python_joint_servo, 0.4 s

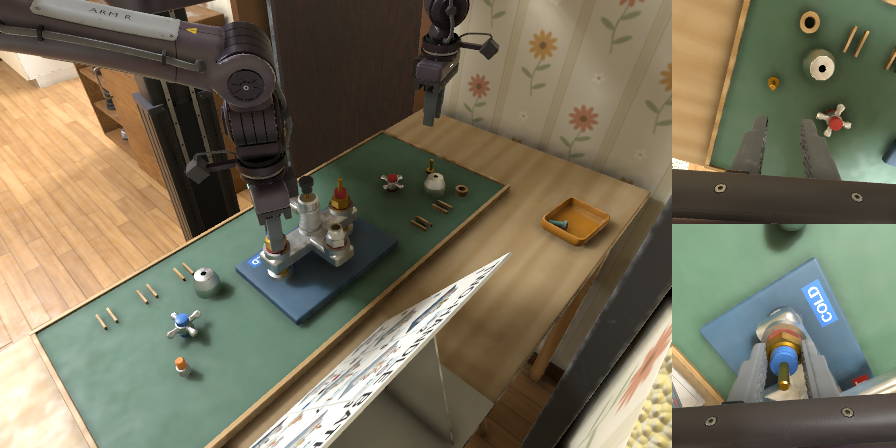R joints 76 22 -101 85 -73 -12 82, 465 -73 112, 0 0 -100, -94 33 0, 29. L joints 99 67 -123 106 -65 -3 -31, 418 342 159, 0 0 -100, 37 -93 0, 28. Torso joints 836. Base. Camera 934 -297 580, -60 45 -66, 62 78 -4
right.servo_j([1.322, 0.390, -1.757, 1.488, -1.269, -0.213, 1.426])
right.gripper.move(0.029)
left.servo_j([1.728, 1.162, -2.152, 1.856, -1.130, -0.060, -0.535])
left.gripper.move(0.028)
torso.move(0.836)
base.move(0.000, 0.000, 0.000)

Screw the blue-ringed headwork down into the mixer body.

right.servo_j([1.305, 0.388, -1.735, 1.477, -1.286, -0.224, 2.311])
right.gripper.move(0.001)
